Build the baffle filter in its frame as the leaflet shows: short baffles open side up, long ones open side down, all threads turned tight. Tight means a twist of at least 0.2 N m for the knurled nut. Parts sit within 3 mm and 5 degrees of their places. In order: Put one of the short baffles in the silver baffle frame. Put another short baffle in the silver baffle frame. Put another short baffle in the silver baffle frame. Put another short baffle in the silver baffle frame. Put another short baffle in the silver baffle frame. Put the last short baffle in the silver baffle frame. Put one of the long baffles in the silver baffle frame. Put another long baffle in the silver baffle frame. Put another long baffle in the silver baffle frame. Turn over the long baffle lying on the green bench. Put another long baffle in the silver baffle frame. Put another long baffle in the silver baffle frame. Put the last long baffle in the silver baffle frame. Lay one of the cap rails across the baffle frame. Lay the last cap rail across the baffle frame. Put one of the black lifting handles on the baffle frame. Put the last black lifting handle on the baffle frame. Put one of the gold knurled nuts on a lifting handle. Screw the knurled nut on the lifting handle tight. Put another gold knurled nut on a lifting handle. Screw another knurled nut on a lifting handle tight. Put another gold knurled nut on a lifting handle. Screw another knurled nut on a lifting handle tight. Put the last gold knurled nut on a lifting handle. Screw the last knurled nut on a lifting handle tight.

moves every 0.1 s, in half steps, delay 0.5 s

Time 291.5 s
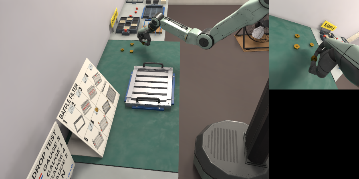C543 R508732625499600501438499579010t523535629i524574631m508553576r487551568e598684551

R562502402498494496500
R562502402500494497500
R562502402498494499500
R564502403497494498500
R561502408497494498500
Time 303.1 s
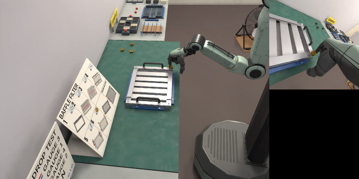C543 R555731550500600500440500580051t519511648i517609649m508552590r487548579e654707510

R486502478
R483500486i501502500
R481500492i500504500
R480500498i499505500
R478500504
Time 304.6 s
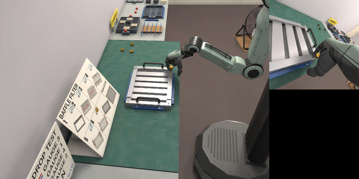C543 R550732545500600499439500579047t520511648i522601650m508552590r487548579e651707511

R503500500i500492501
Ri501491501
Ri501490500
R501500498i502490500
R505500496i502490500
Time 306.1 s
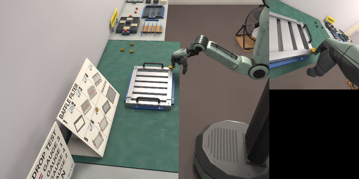C543 R559731547500600500440500580044t520511648i519596650m508552590r487548579e658707509

R477500501i499503499
R479500509
R481500516i499506500
R488500521i499508500
R494500525i499509500
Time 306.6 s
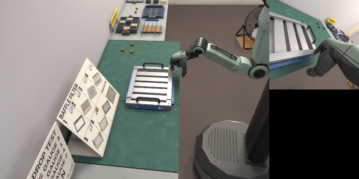C543 R556731542500600500440500580046t520511649i520599650m508552590r487548579e657707510

R503500527i498509499
R511500525
R520500524i496504499
R524500515i497499500
R525500506i498496501
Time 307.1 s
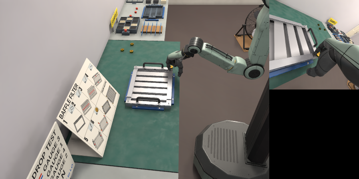C543 R551732544500600499439500579045t520511648i521598650m508552590r487548579e651707510

R524502497i500494501
R522502493i501492501
R519500487i501490501
R514500480i502489501
R506500475i503490500
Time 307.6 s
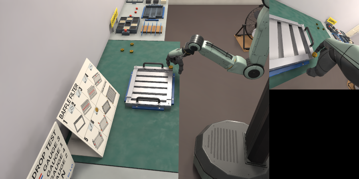C543 R553732549500600499439500580051t519511648i518610649m508552590r487548579e653707510

R497500473i503492500
R490500476
R484500484i501501500
R481500489i500504500
R480500493
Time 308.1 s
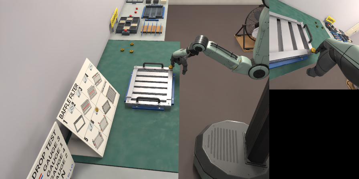C543 R559732547500600500440500580049t519511648i517604650m508552590r487548579e658707509

R477500501i499505500
R479500509
R482500514i499506500
R488500521i499508500
R496500527i499508500
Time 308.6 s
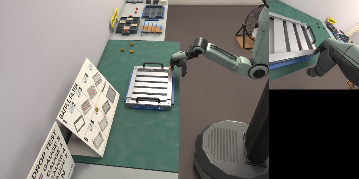C543 R556732542500600500440500580045t520511648i520597650m508552590r487548579e657707510

R503500527i498508500
R511500525i497508499
R519500521
R524500515i497499499
R526500509i498495500
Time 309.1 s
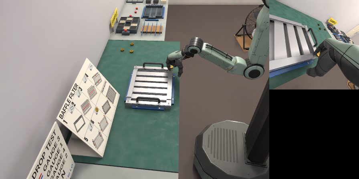C543 R551732544500600499439501579045t520511648i520598650m508552590r487548579e651707510

R526500499i499493501
R521500491i501492501
R518500486i501491501
R514502480i502490501
R506502475i503490501
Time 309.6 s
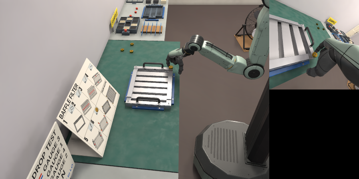C543 R553732549500600499439500579051t519511648i519610649m508552590r487548579e653707510

R499500474i503492500
R490500476i503495500
R484500481i502499500
R482500487i500504500
R480500493i499505500
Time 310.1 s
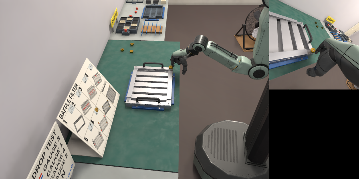C543 R559732547500600500440500580049t519511648i517605650m508552590r487548579e658707509

R477500501
R479500509i499504500
R484500516i499505500
R488500516i499507500
Ri499508500
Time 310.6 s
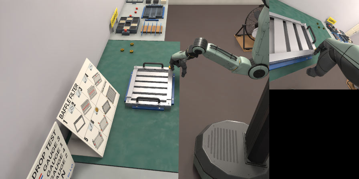C543 R556732542500600500440500580045t520511648i521597650m508552590r487548579e657707510

R500500507i499508499
Ri498507499
Ri498506499
hold
Ri498503500
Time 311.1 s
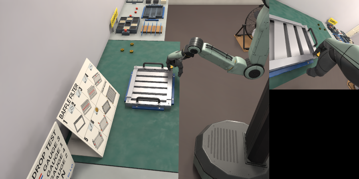C543 R551732543500600499439501579045t520511648i520598650m508552590r487548579e651707510

Ri498502500
R503500507
R504500512i498500500
R504500515
R504500515i498500500
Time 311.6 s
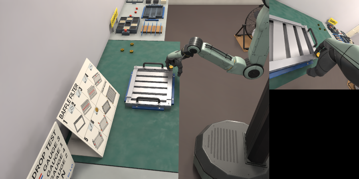C543 R551732544500600499439500579048t519511648i520604650m508552590r487548579e651707510

R507500515i498499500
R511500513i498497499
R512500511
R510500510i498494500
R514500508i498493500
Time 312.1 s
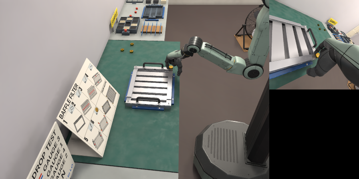C543 R550732545500600500439500579049t519511648i520605650m508552590r487548579e651707510

R515500506i499492500
R515500503i500491500
R514500500i501490501
R516500499i501489501
R515502496i501488501
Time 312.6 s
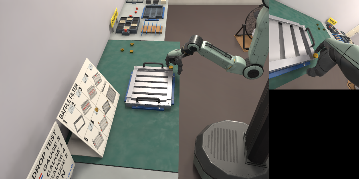C543 R551732548500600499439500579050t519511648i519607649m508552590r487548579e651707510

R515502493i502487500
R515500493
R513500489i503487500
R509500487
R508500486
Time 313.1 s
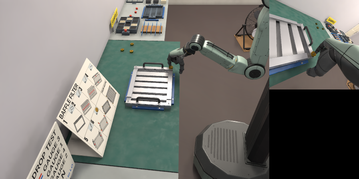C543 R554731550500600500440500580049t519511648i518606650m508552590r487548579e654707510

R506500485i504491500
R503500485i503494501
R501502488i502500501
R501502488i501503501
R501500488i500505500
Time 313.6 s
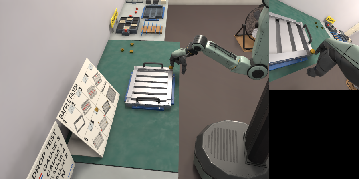C543 R558732549500600500441500580047t520511648i518601650m508552590r487548579e657707509

R500500490i499507499
R497500490i498506499
R494500491i498505500
R491500491i499504500
R491500491
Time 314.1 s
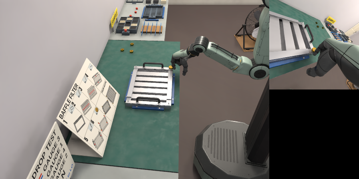C543 R559732545500600500440500580043t520511649i522593651m508552590r487548579e659707509

R489500495i500504500
R488500496
R488500496i501505500
R487500498
R486500502i501505500
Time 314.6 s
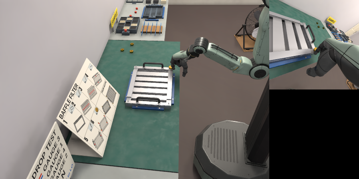C543 R558732543500600500440500580046t520511649i519600650m508552590r487548579e658707509

R487500505i500506500
R488500506
R488500506i499508499
R490500510
R491500513i499511499
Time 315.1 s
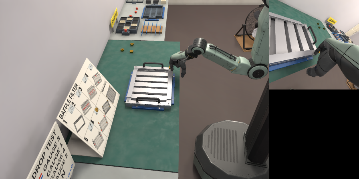C543 R555732541500600500440500580046t520511648i519599650m508552590r487548579e656707510

R494500513
R495500514
R497500515i498507500
R498500516
R500500517
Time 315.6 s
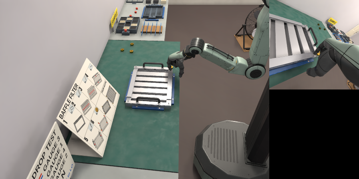C543 R552732542500600500440500580045t520511648i520598650m508552590r487548579e653707510

R500500500500500500500
Ri496511499
hold
Ri498502499
R502500504i498501499
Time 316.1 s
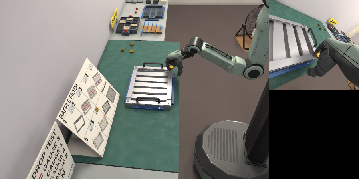C543 R551732544500600499439500579046t519511648i521600650m508552590r487548579e651707510

Ri498500499
Ri498499500
R502496504i498499500
R502490504i498498500
R500484507i498498500
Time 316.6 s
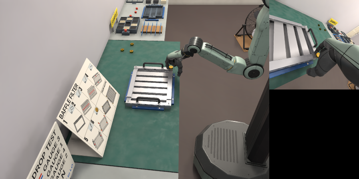C543 R550732544500600499439500579050t519511648i519607650m508552590r487548579e651707510

R498482513i498497500
R495484521i499498500
R489486526i501498500
R486490530i502499500
R487494528
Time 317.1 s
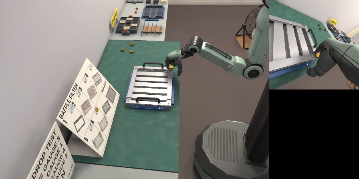C543 R550731544500600499438501579049t519511648i519605650m508552590r487548579e651707511

R492496519
R495498511
hold
hold
R500500500
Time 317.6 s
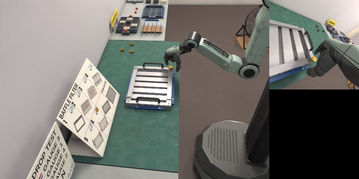C543 R548727550500600499439501579047t520511648i519602650m508552590r487548579e646707512

Rt500498501i501503501m500500503
Rt500492501i504510501m499503520
Rt500484500i506517500m498526547
Rt500481499i508515500m499552552
Rt500485498i507509500m501566535
Ri505506499m502542512
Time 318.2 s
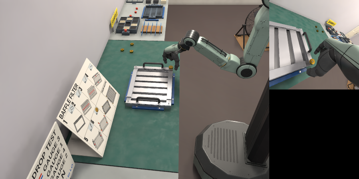C543 R547727553500600499439500579047t520511648i519602650m508552590r487548579e644707512

Rm502524501
Ri501503499
hold
hold
hold
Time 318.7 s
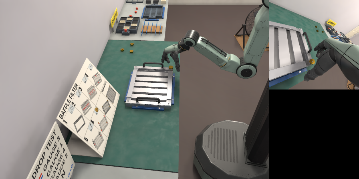C543 R547727553500600499439500579103t519490648i528621650m507602649r487548579e644707512

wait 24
R502500501t500505501i500497501m500499500
Rt500509501i500494501m500495500
R502500504502500501500t500511501i500491500m500492500
R502500504t500510500i500490500m500490500
R503502502502498501500t500510500i500490499m500490500
R502502504t500510500i500490500m500489500
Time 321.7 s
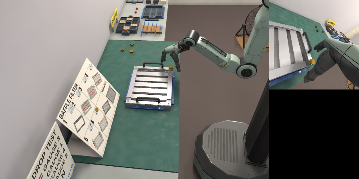C543 R547727553500600499439500579115t519487647i531625649m509625650r487548579e644707512

R502500504502500501500t500511500i500490500m500489500
R502500504502500501500t500511500i500490500m500489500
R502502501t500511500i500490500m500490500
R502504501t500510500i500489500m500490500
R502504501t500509500i500489500m500489500
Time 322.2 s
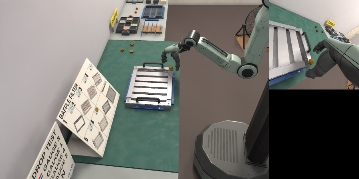C543 R547727554499600501438499579088t520504649i531609650m508612650r487548579e645707512

R502504501502498501500t500509500i500489500m500489500
R502504501502496501500t500509500i500489500m500489500
R500504500500496500500t500509500i500495500m500490500
R500504500500496500500t500503500i500495500m500495500
R500504500500494500500t500503500m500497500
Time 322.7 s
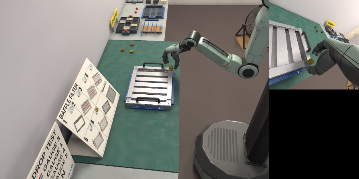C543 R548727555499600501438498579054t520520649i531593650m508595650r487548579e646707512

R500504500500494500500
R500502500500494500500t500501500
R500502500500492500500t500501500
R500504500500490500500
R500504500500488500500
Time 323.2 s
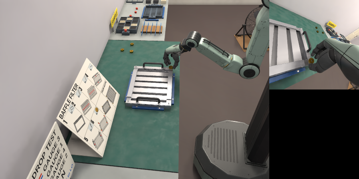C543 R548729555498600502435497576030t520531649i531580650m508581650r487548579e647707511

R500504500500488500500
R500504500499488502500
R502506501500488500500
R502506501500488500500
R500506500500486500500
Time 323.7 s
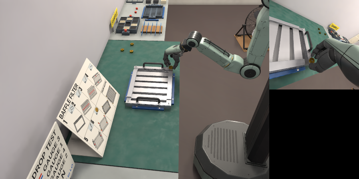C543 R548730555498600502429498571028t520533649i531579650m508580650r487548579e648707511

R500506500500488500500
R500504500500490500500
R500500500500492503500
hold
R500500500500500500500
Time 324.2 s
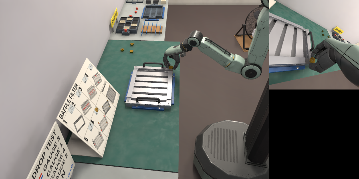C543 R548731555498600501421498562027t520533649i531579650m508580650r487548579e650707511

hold
hold
Rt500502500i500498500m500498500
Rt500506500i500495500m500495500
R500500500i500495500
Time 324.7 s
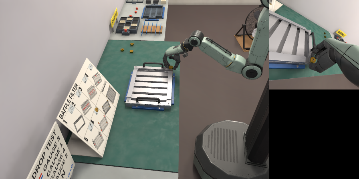C543 R548732555497600501417497556027t520533649i531579650m508580650r487548579e651707510

Rt500505500i500498500m500495500
Rt500507498i499496499m500497499
Rt502521493i498489497m499491496r500500497
Rt504534486i498483494m499485493r500500496
R500500500498502499500t504537484i497481493m499483492
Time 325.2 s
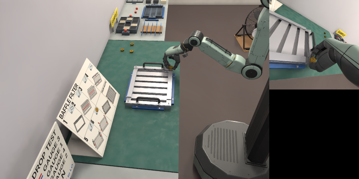C543 R548732555497600502417497556021t520536649i531576650m508577650r487548579e651707510

R500500500498510499500t504537484i497480493m499482492r500500497
R500500500500516500500r500500497
R500500500501518498500r500500497
R500500500501518498500r500501497
R500500500500518500500r500501497
R502500501500518500500
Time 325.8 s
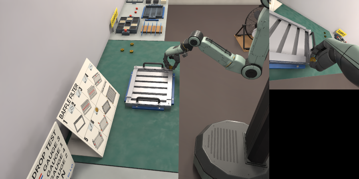C543 R548732555498600501418498557016t520539648i531575650m508575650r487548575e651707510

R502500501500520500500t505533486i497484494m499482492r500501497
R502500501500520500500t506537484i497483493m499480491
R503500502500518500500r500501498
R502500501501518498500r499502499
R502500501500520497500
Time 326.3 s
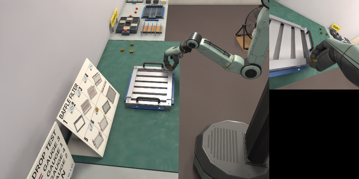C543 R548732555498600501429498570015t519539648i531572650m508576650r487549570e650707511

R502500501498520499500
R503500502500520500500
R504500501500520500500
R504500501500518500500
R503500502500518500500t508537484i497485494m497479490
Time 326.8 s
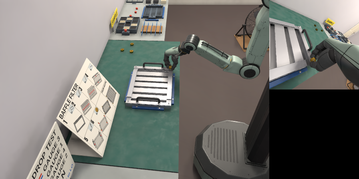C543 R547732555498600502443497582015t518539648i531571649m510576650r486552567e647707511

R503500502498520499500
R504500501498520499500
R502500501501520498500
R502500501501520498500
R502498501500520500500t510536484i496483493
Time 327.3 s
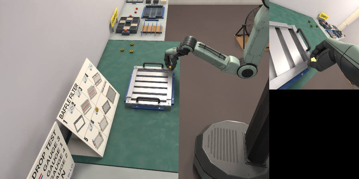C543 R547732555498600502458497591015t517539648i531571649m510576650r486552567e644707512

R502498501500520500500
R500500503498520499500
R502500501498520499500
R502498501500520500500t512536484
R502498501500518500500
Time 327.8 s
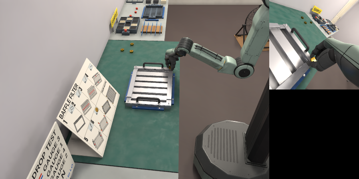C543 R547732554499600503476497597013t516541648i532572649m507575649r486552567e639707512

hold
R503500502501504498500
hold
R503498502498502499500
Rt513536484
